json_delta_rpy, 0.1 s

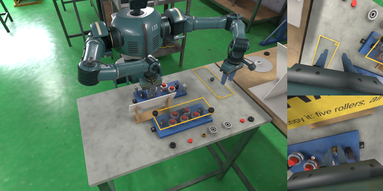R 290 -27 902, 0 0 -100, 0 -100 0, 17. L 419 349 990, -1 1 -100, 18 -98 -1, 45. Base. Camera 972 -291 1656, -66 21 -72, 34 94 -3

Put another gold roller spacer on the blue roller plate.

{"right": {"position": {"x": 0.3, "y": 0.0, "z": -2.2}, "grip": 0.08}}
